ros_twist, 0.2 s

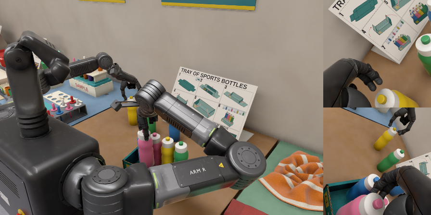R 361 -32 197, 0 0 -100, 64 77 0, 35, tips 15 20 124, 25 70 126, 6 69 125, -10 43 56, -22 41 51. L 609 278 162, 0 -1 -100, -85 52 0, 46, tips 15 -16 125, 24 -78 126, 6 -74 126, -10 -40 66, -22 -39 60. Base. Camera -174 -550 699, 68 56 -48, 61 -79 -4

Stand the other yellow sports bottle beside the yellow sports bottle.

right_twist: {linear: {x: -0.003, y: 0.003, z: -0.134}, angular: {x: 0.00, y: 0.00, z: 0.00}}
right_gripper: {position: 0.019}
right_thumb: {thumb_x: 0.002, thumb_y: -0.006, thumb_z: 0.000}
right_index: {index_x: 0.000, index_y: 0.000, index_z: 0.000}
right_middle: {middle_x: 0.000, middle_y: 0.006, middle_z: 0.001}
right_ring: {ring_x: 0.000, ring_y: 0.000, ring_z: 0.000}
right_little: {little_x: 0.000, little_y: 0.000, little_z: 0.000}
left_twist: {linear: {x: 0.002, y: 0.002, z: -0.059}, angular: {x: 0.00, y: 0.00, z: 0.00}}
left_gripper: {position: 0.032}
left_thumb: {thumb_x: 0.000, thumb_y: -0.028, thumb_z: 0.000}
left_index: {index_x: 0.000, index_y: 0.007, index_z: 0.000}
left_middle: {middle_x: 0.000, middle_y: 0.005, middle_z: 0.000}
left_ring: {ring_x: 0.000, ring_y: 0.000, ring_z: 0.000}
left_little: {little_x: 0.000, little_y: 0.000, little_z: 0.000}
cmd_vel: {linear: {x: 0.000, y: 0.000}, angular: {z: 0.00}}
